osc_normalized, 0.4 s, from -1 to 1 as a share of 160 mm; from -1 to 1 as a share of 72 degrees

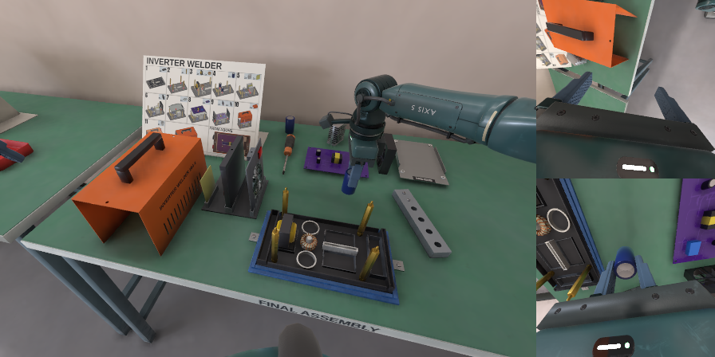R 600 -150 899, 0 -1 -100, 100 -9 0, 34. L 309 407 1067, 43 -1 -90, -89 17 -42, 110. Base. Head 6 41. Camera 114 9 1295, 75 8 -65, 10 -99 0

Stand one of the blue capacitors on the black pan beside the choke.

[-0.419, 0.386, 0.074, -0.003, -0.002, -0.020, 1.00, 0.000, 0.000, 0.000, 0.000, 0.000, 0.000, -1.00, 0.000, 0.000, 0.000, 0.000, 0.000]
